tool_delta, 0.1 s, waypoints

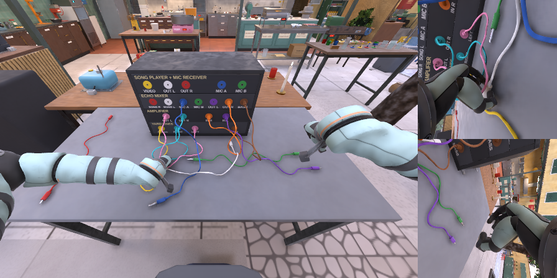R 335 322 299, 53 85 7, -3 -6 100, 14, tips 14 21 91, 14 58 91, 5 37 62. L -198 519 332, -37 91 17, -30 5 -95, 3, tips 14 -26 90, 16 -48 92, 6 -36 55. Base. Head 0 35. Camera 520, 0 71 70, 100 0 0

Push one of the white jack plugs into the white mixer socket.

R500500501500500500501t500500500i500499500m500500500 L466517474499488498497t502488495i502511493m500499499 B500500500 E495498
